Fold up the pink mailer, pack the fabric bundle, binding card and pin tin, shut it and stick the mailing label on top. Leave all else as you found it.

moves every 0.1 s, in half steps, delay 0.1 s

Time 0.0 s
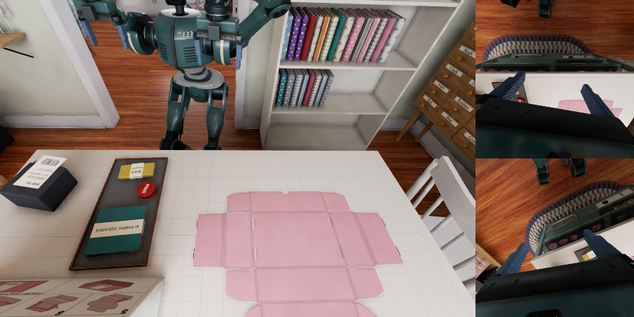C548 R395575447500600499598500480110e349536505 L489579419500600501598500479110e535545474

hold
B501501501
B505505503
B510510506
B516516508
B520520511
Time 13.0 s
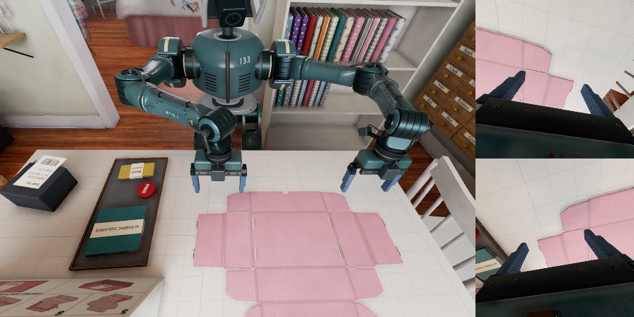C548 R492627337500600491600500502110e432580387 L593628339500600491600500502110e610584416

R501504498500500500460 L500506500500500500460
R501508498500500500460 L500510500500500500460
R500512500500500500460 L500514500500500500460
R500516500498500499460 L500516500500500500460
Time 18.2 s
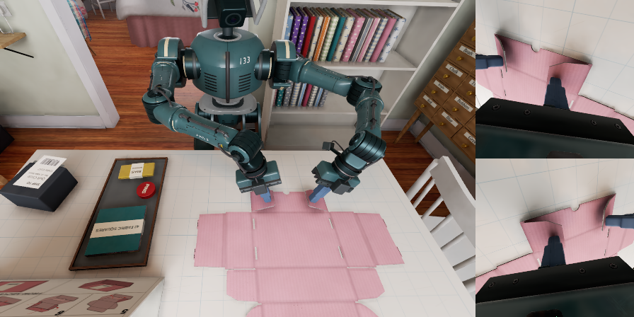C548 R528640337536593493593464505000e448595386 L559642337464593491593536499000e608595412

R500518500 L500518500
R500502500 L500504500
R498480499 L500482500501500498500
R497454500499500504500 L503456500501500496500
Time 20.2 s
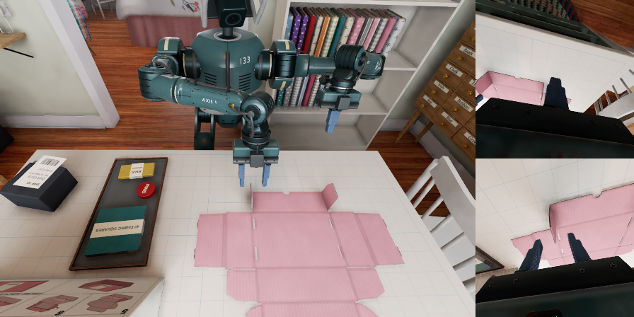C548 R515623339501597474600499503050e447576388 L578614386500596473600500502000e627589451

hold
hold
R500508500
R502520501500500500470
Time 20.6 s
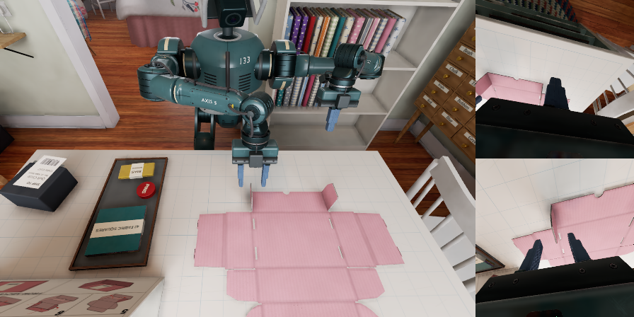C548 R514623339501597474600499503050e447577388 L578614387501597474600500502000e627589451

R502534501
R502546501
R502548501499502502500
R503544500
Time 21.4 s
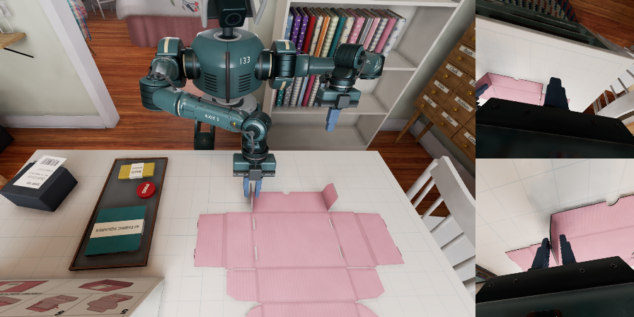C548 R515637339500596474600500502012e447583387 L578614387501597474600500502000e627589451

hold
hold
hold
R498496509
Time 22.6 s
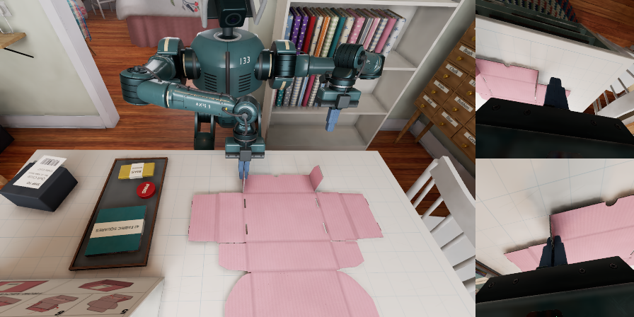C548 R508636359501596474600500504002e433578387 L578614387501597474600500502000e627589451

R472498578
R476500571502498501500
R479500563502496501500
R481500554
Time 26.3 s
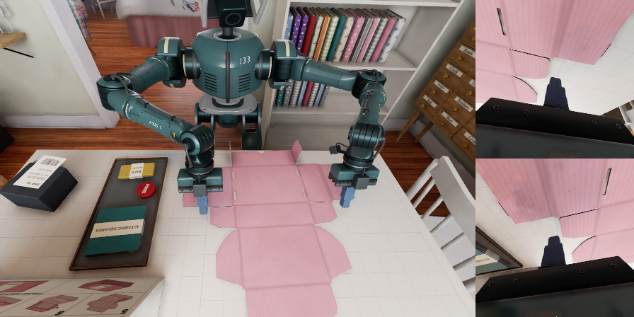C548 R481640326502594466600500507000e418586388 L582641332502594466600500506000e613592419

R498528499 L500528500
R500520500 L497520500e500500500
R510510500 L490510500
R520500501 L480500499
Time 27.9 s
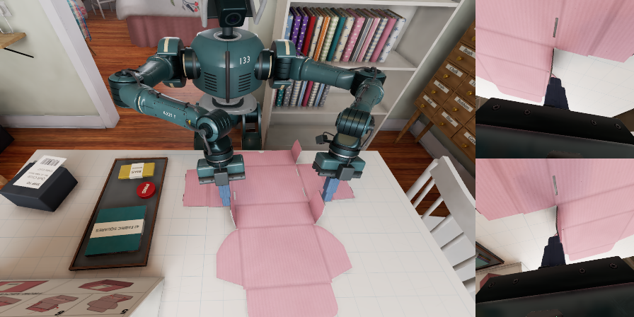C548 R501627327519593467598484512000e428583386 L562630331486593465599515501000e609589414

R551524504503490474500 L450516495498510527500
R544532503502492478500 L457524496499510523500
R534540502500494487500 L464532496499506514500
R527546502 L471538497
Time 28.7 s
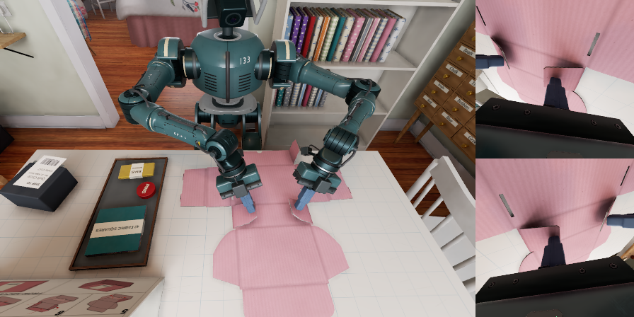C548 R516640328538588470592467519000e431595385 L547642330466588465594534494000e607596411

R502516501 L500516500e500508497
R500504500 L503502500e500504500
R500484500502500501500 L503480500501500498500e498492499
R498462499502502504500 L503458500501498496500e495476496
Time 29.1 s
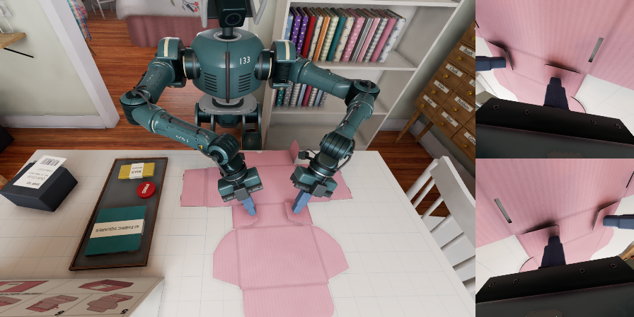C548 R516642328538588470592467519000e432594385 L546644330466588466594534494000e607596411

R497438500501502506500 L502438501501498493500e494472495
R496436502499504507500 L503436505501498493500e496468499
R498460506502502507500 L505454522501498493500e505476507
R501492514503502505500 L508480550505498491500e518488520
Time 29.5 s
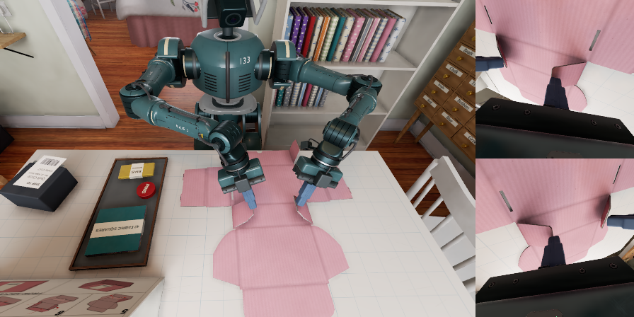C548 R515630329533590470594471516000e434587385 L547631332472590466596529496000e607590412

R503508521505502507500 L515490580508496491500e534486541
R503514528506502508500 L526494597509496486500
R505512532506502508500 L559502582509496486500
R503512534506502508500 L591514557511496486500
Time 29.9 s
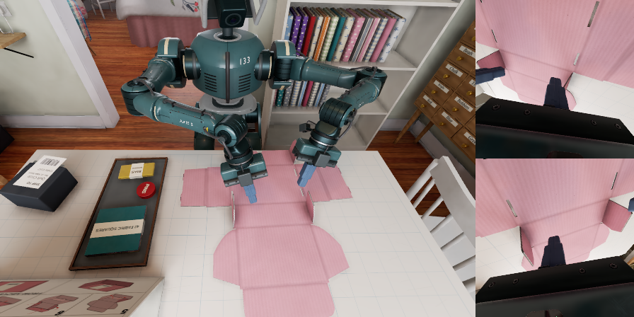C548 R516631333528592473596475514000e435586386 L552629348480593469598521499000e615588422

R505514532508502509500 L609522538511496486500
R503514531509502508500 L612526528510496488500
R505512532509502508500 L616526523510496488500
R505512532508502509500 L616524523509496486500
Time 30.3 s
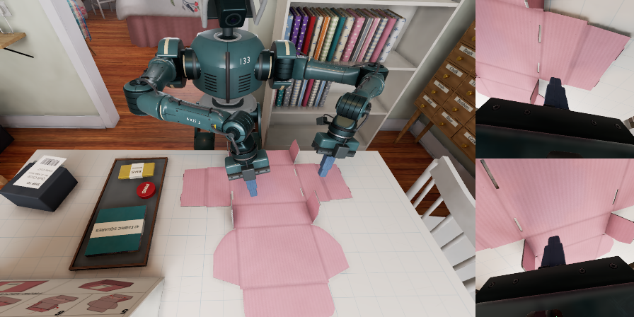C548 R517634340522595478597480511000e437586386 L575634356489596475599512504000e622591433

R503512531506502508500 L610524524509498486500e517504542
R501512530506502508500 L602522522509498486500e514500537
R502508523506500505500 L577514514506496489500
R501506514505500504500 L551510511505498494500
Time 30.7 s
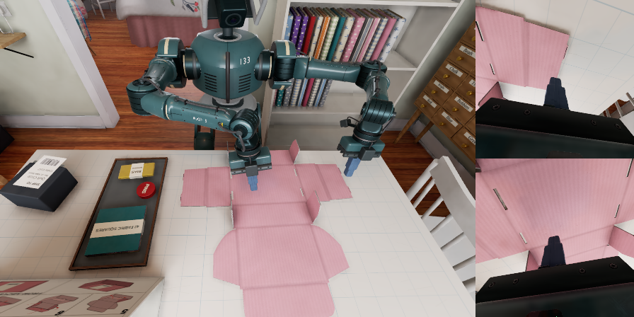C548 R517637347516597482598485509000e439586386 L598638360499598481600502506000e625592441

R501504506 L522506505503500497500
L507502501
hold
hold
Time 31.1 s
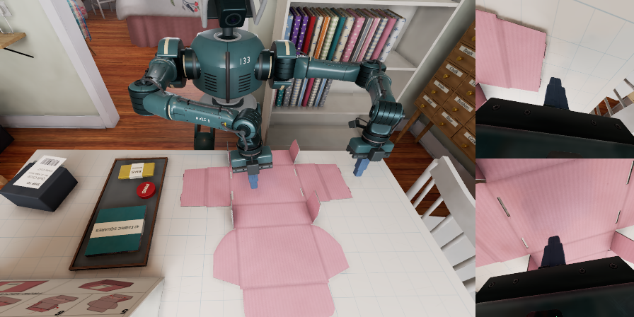C548 R517637348515598484599486509000e439586386 L603640361501598483600500506000e625592442

R499508502 L497508500
R499518502 L496516502
R496532502 L495526503500498500500
R495538503e494514498 L495532503
R495534503500498500500e493506499 L495530503
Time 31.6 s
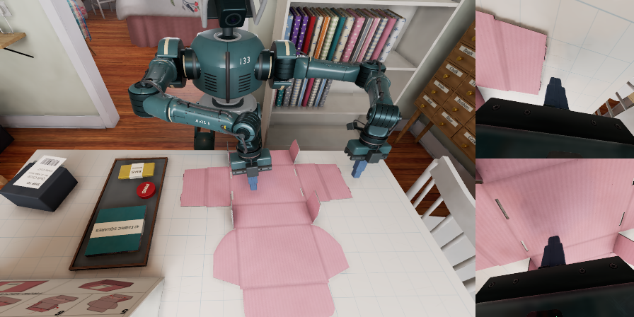C548 R517642348515598484599486509000e438589385 L602644362501598483600500507000e625594443

R497524503e496508499 L493520502
R497516500 L480510499
L467502496
L473492496
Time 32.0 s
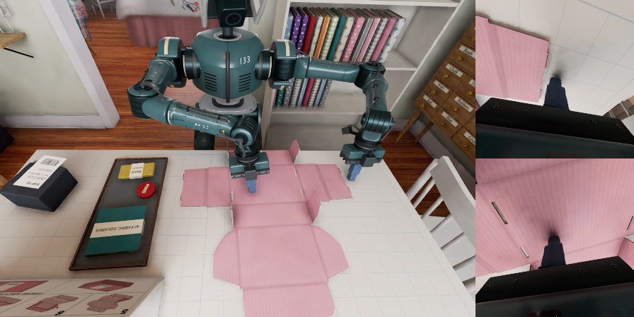C548 R517645348516597483598485510000e438589385 L598647362502598482600500507000e625594441

L487482497
L491468498
L486456499
L477446497500502510500
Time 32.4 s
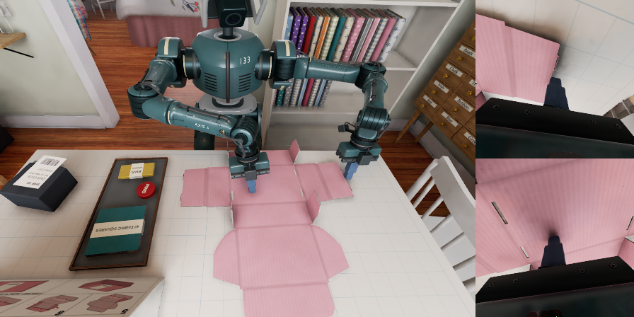C548 R517645348516597483598486510000e438589385 L596642362502598483600499508000e625593440

L470440496499504517500
L461438494498504522500
L451438493498504524500
L441444493498506527500
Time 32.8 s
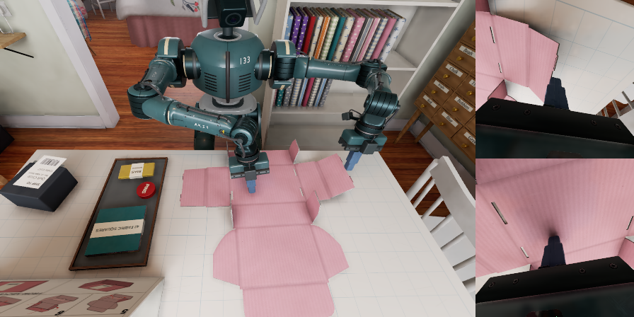C548 R516645349516597483599486510000e438589385 L589628361488598482599513505000e624590439

L434452492498506527500
L431462492497504526500e493486486
L437474492497504523500
L457486496499502514500
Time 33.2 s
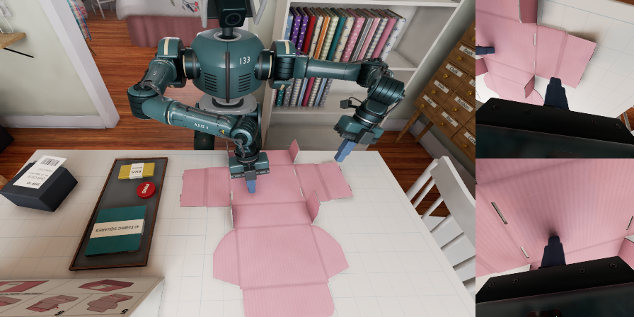C548 R516645349516597483598486510000e438589385 L576620360472594481596529502000e622588436

L487492497
L536482501501498493500
R499514502 L579468505501498483500
R497498500 L587466507502498481500
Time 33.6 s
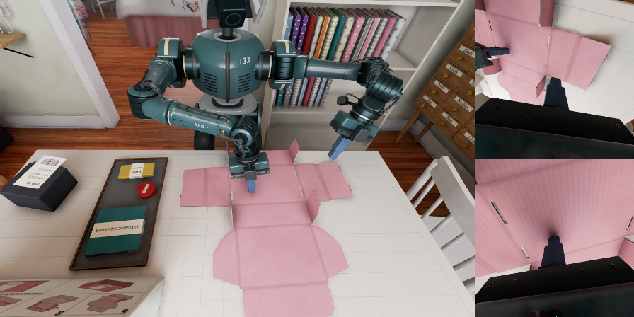C548 R516645349516597484598486510000e438589385 L578616360472594481596529502000e623587437

R492480501 L569472505501498486500
R475454502500500503500 L517486496502498494500
R455438507499502504500 L463498488503498500500
R441442508499502504500 L417508475505500507500
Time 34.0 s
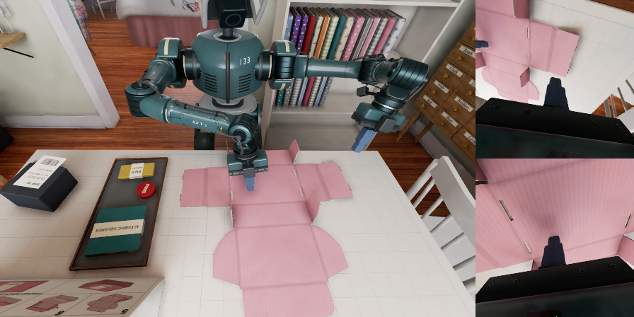C548 R513638349514598484599487510000e433585386 L587611360479596482597522504000e622586435

R431452508499500504500e443466510 L392512468505502509500e469484443
R424468507501500506500 L382512464505502512500
R420482506501502506500 L382510464505502512500
R417498504501502506500 L382512464505500512500
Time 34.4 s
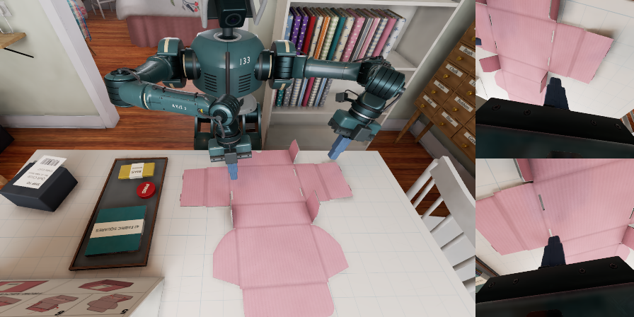C548 R497629351511598483599491509000e420580389 L564614354472595486596529504000e614584421

R416512501501500506500 L385516467505500512500
R416520501501500506500e437506520 L386530471505502512500e451502444
R418522502501500506500e440504523 L391546475505502512500e453506451
R418520502501502506500 L396562482505500512500e456520456
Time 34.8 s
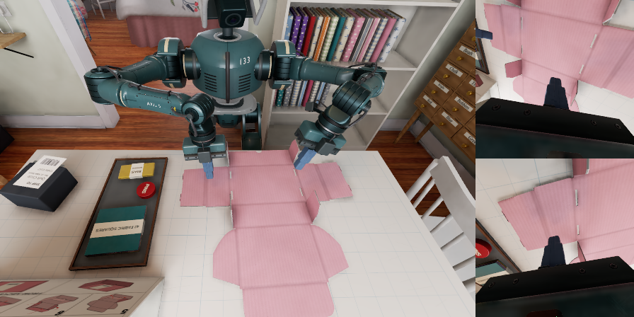C548 R479632351507598483600494508000e405581393 L539619347464593491593537505000e603584409

R418522502501502506500 L402570484505500512500
R421522502501500506500 L408572486504500511500
R426518501501500506500 L415568487504500511500
R443514500 L437552492504502508500
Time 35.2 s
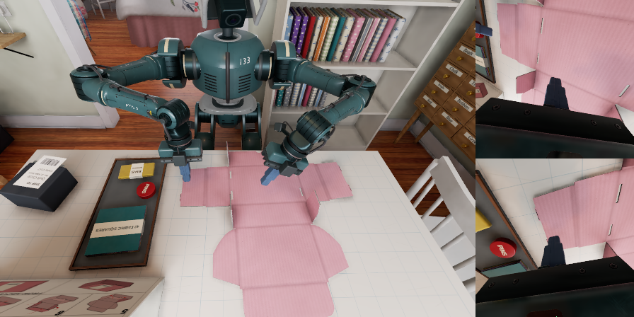C548 R462636352503598483600498508000e393584399 L518633344456590495590544506000e593591400

R464510499500500503500 L461532494
R484504500 L483514496500500503500
hold
R500500500
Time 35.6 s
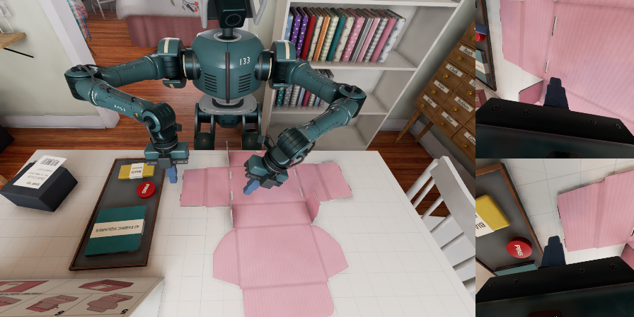C548 R455638352502598483600500508000e390585401 L510639343453588497588547506000e589594398

L500500500
hold
hold
R500508500 L500510500
R497516500 L499520502
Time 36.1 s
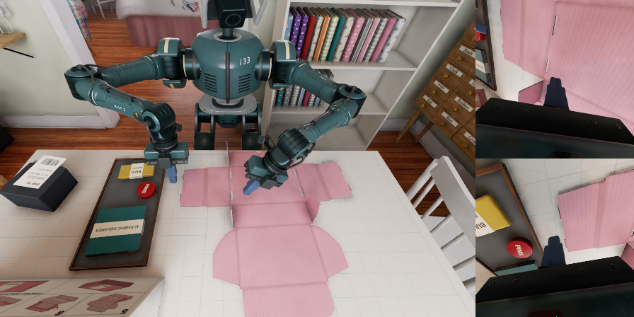C548 R455638352501598483600500508000e390586401 L510640343453588497588547506000e589595398

R497526500 L499530502
R497532500e497508500 L497534500
R496528499499502502500e496504502 L497532500
R500520500 L497524500
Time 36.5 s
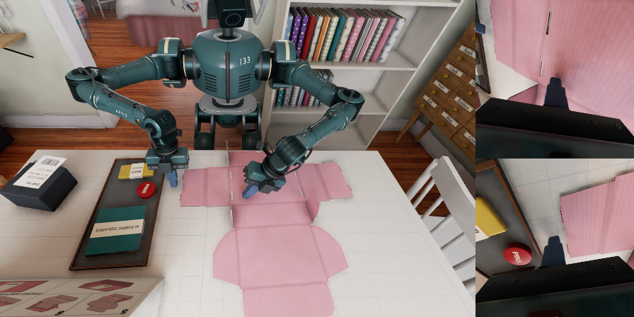C548 R455644352501598482600500507000e390587401 L510646343453588497588547506000e589597398

R516512503500500500500 L500520500
R531504500
R527490499
R511480499
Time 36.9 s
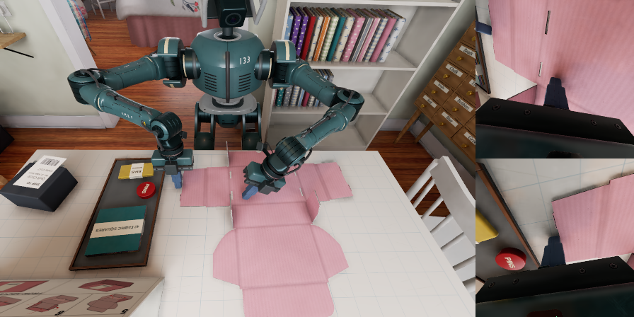C548 R458645352500598482600501507000e393588399 L510646343453588496588548506000e589598398

R511466499
R516458500
R524446499500498490500
R531440500501496483500
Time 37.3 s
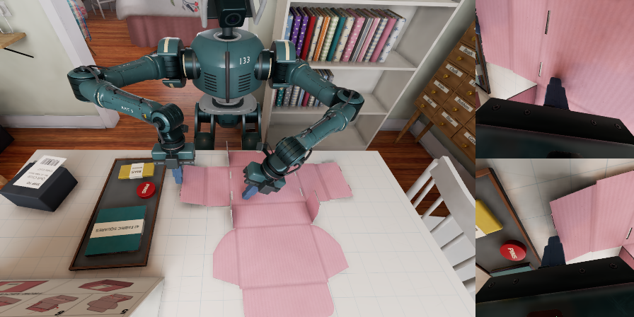C548 R461636352502598483600499507000e394584399 L510646343453588496588547506000e589598398

R538438501502496478500e499482504
R548440501502496476500e504482501
R560446500502496473500e512488495
R567452501500496472500
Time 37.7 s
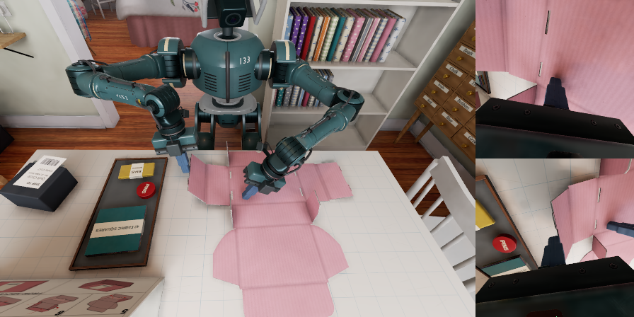C548 R470623353519597484598482510000e395581399 L510646343453588496588548506000e589598398

R568464502502496473500
R563476502502496476500
R544488500
R521494499
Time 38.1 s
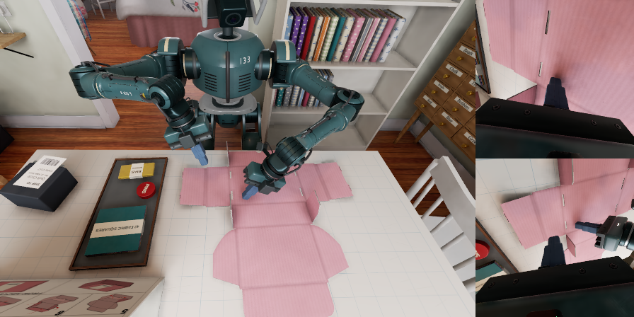C548 R483617354534593486594467512000e399582396 L510646343453588496588548506000e589598398

R507498498
R501502498501500498500
hold
hold
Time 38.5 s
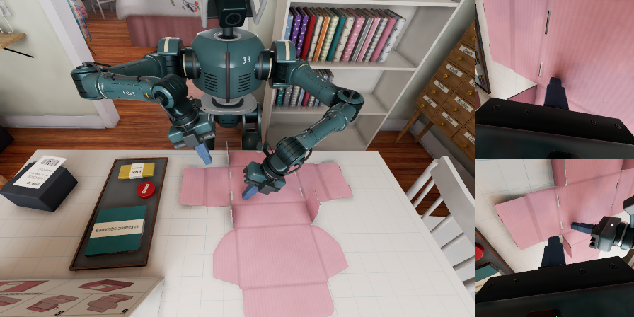C548 R484617354535593486593466512000e399582396 L510646343453588496588548506000e589598398

hold
hold
R498502496
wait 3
R480508496499500504500
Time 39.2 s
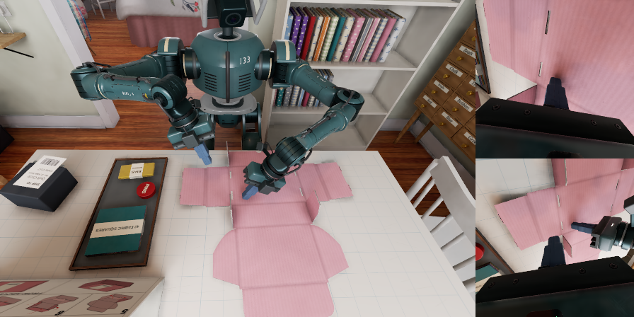C548 R484617354535593486593466512000e399582396 L510646343453588496588548506000e589598398

R458516494500502510500
R435524491500502516500
R419530488499504520500e467500522
R414538488498504522500e464498525
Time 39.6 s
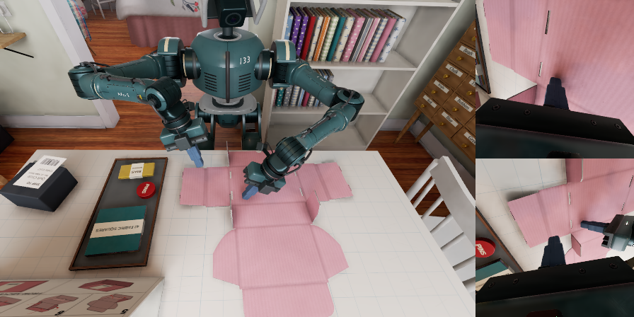C548 R473621352527595485596475511000e394582399 L510646343453588496588548506000e589598398

R418546492498504524500
R436562496500504526500
R453576500499504523500
R470576501500504518500
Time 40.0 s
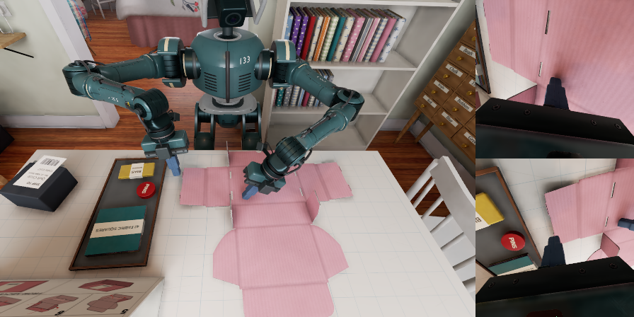C548 R457632351509598483599492508000e389585402 L510646343453588496588548506000e589598398

R483568502500502513500
R493550499499500507500
R501532498
R518514500
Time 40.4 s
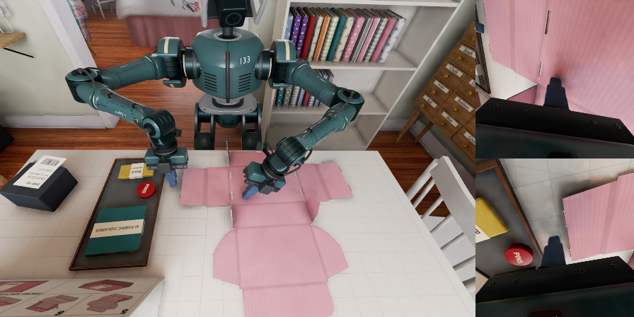C548 R454645352501598483600500507000e390589401 L510646343453588496588548506000e589598398

R533502501
R528492500500500490500e505496497
R514482499501498480500e485498511
R510476498503494471500e468506523
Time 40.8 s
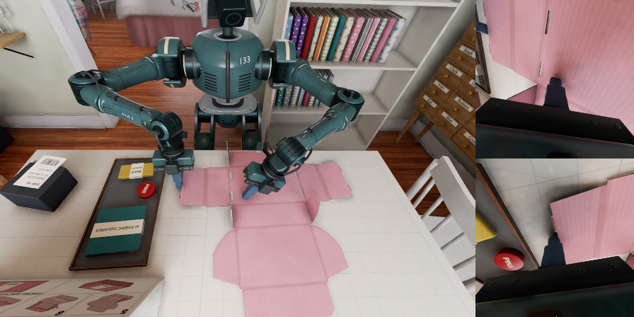C548 R459644352506598483600496507000e390589401 L510646343453588496588548506000e589598398

R514476499502494466500e466512526
R518476500502494463500
R524476499502494463500
R531478500502494466500
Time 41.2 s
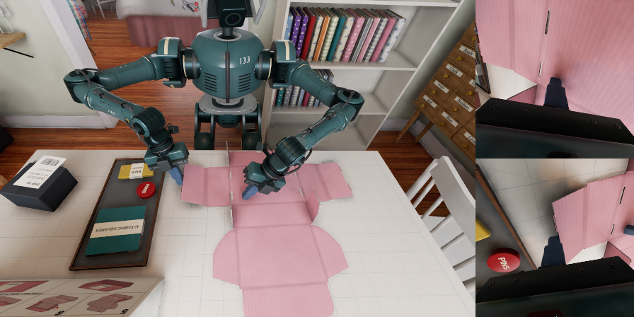C548 R461638352531594485595471511000e384592406 L510646343453588496588547506000e589598398

R537480499503494468500
R543480502503494477500
R544476500501496486500
R546472501500498497500
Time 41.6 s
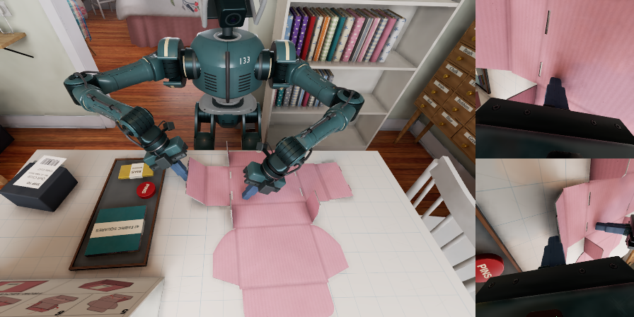C548 R469633353549586488587452514000e384594405 L510646343453588496588547506000e589598398

R544468500501502506500
R546464501500502510500
R546464501500502510500
R543468502500502510500e540464476
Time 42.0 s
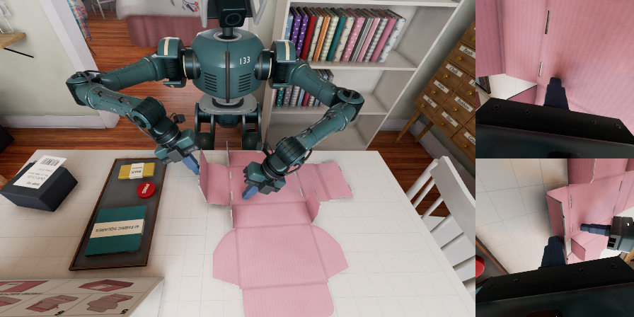C548 R478625353546588487589456514000e392589400 L510646343453588496588548506000e589598398

R537476499499502507500
R524486499499500504500
R507494498500500503500
R478486495501502508500
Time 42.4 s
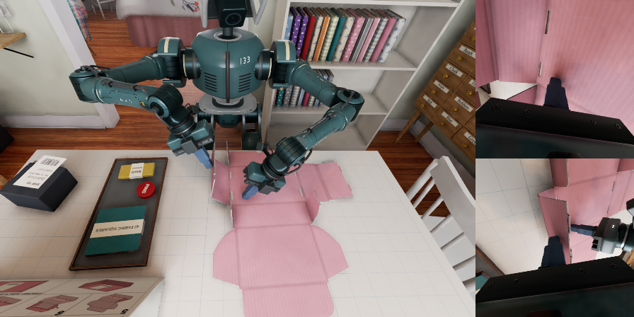C548 R485621354542590487591460514000e397584397 L510646343453588496588548506000e589598398

R451474493499502514500
R430462494498504522500
R424458494499504523500
R435464493499504520500
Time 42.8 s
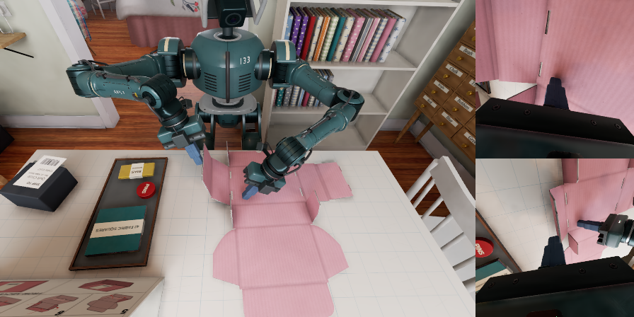C548 R473614353530594485595471512000e394579400 L510646343453588496588548506000e589598398

R451476493499502514500e490474515
R474488497e495484509
hold
R500502497502500501500 L499518502501500498500
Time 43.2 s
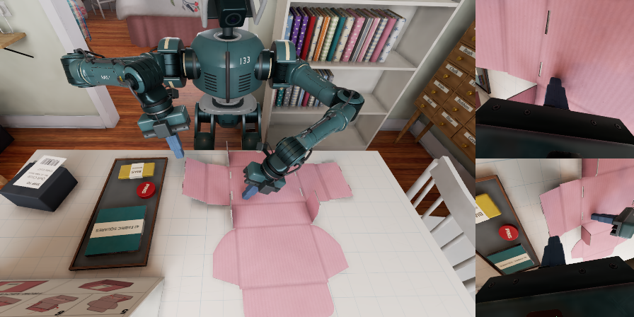C548 R465609353522596484597479511000e392576402 L510646343453588496588548506000e589598398

hold
hold
L507506501
L517488504
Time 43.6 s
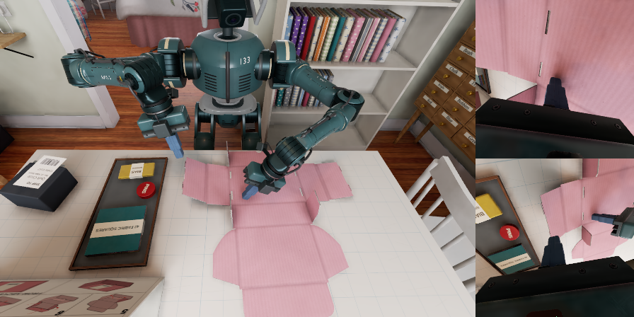C548 R465609353522596484597480511000e393576402 L510646343453588496588548506000e590598398

L538460508500500497500e524474515
R504500501 L555434515498500496500e538458526
R517502501501500498500 L574432527498498490500
R538506498503500497500 L584444536497498485500
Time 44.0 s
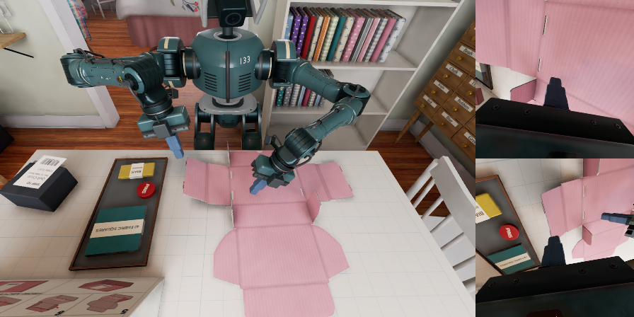C548 R465610352522596484597480511000e393576401 L519637346455589495589545506000e597591403

R575508494504500493500 L593452538497498482500
R604512493505500491500 L598462539495500481500
R621514491508500491500e584500458 L604478531497500482500
R624514491509500489500e590502463 L609494525497498482500
